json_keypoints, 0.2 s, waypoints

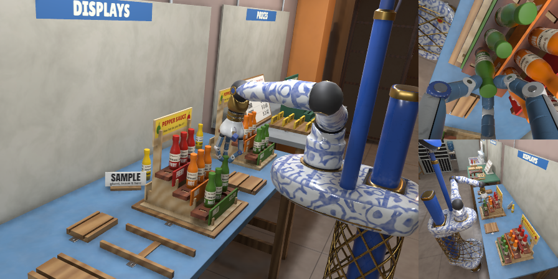R 362 200 209, 12 1 -99, 99 2 12, 18, tips 0 -18 146, 15 8 146, -14 8 147. Base. Camera -187 1412 715, 43 -84 -32, -87 -48 9
{"arm": {"points": [347.3, 199.3, 328.0, 342.8, 199.6, 206.6, 380.6, 200.3, 211.2], "thumb": [0.0, -18.1, 146.3], "index": [14.7, 8.0, 146.4], "middle": [-14.3, 7.9, 146.6]}, "base": [0.0, 0.0, 0.000]}

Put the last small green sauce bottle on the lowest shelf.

{"arm": {"points": [346.9, 198.6, 316.1, 349.8, 199.0, 195.5, 372.8, 199.4, 198.3], "thumb": [0.0, -4.1, 139.4], "index": [-0.4, -1.7, 137.4], "middle": [-0.1, -2.0, 138.5]}}
